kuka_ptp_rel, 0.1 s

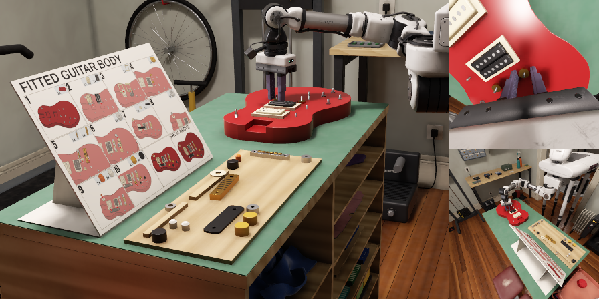R joints 74 100 -78 104 -78 99 -40, 690 -176 939, 0 0 -100, 95 -32 0, 27. Torso joints 551. Base. Camera 70 1304 1335, 45 -83 -32, -89 -46 -5

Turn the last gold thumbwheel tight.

PTP_REL {A1 0.22, A2 0.73, A3 -0.53, A4 0.12, A5 0.58, A6 -0.76, A7 -11.44}
